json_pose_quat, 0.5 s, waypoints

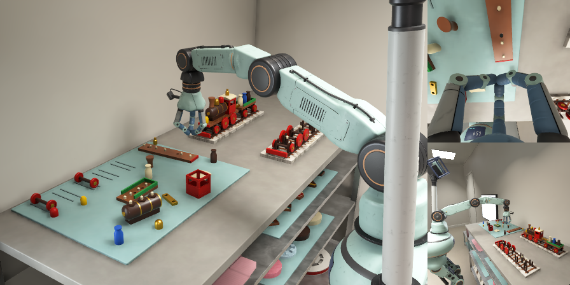R 654 -214 116, 1 0 -100, -55 -83 0, 2, tips 0 -11 137, 7 -1 134, -6 5 136. Base. Camera -155 965 683, 48 -79 -39, -85 -52 1
{"arm": {"position": [0.654, -0.214, 0.116], "rotation": [0.000, -0.958, 0.288, -0.008], "gripper": 0.002, "thumb": [0.000, -0.011, 0.137], "index": [0.007, -0.001, 0.134], "middle": [-0.006, 0.005, 0.136]}, "base": [0.000, 0.000, 0.000]}

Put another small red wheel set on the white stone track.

{"arm": {"position": [0.651, -0.217, 0.163], "rotation": [0.003, -0.955, 0.297, -0.018], "gripper": 0.014, "thumb": [0.000, -0.009, 0.147], "index": [0.014, 0.009, 0.147], "middle": [-0.014, 0.008, 0.146]}}
